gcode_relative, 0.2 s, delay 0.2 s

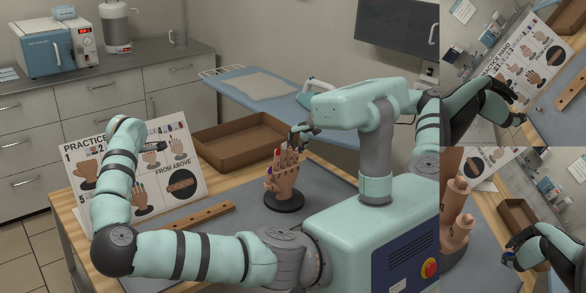R 559 -240 146, 0 0 -100, 95 30 0, 11, tips 12 27 104, 18 51 105, 3 50 105. L 524 361 271, 0 -1 -100, -100 8 0, 28, tips 12 -19 105, 17 -60 105, 4 -60 105. Base. Camera -397 649 881, 75 -45 -49, -53 -85 -3

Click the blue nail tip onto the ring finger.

T1 G91 G1 X-18.0 Y26.1 Z34.5 A0.1 B-0.4 C-5.7 S0.0
T2 G91 G1 X0.0 Y0.0 Z0.0 A0.0 B0.0 C0.0 S28.7
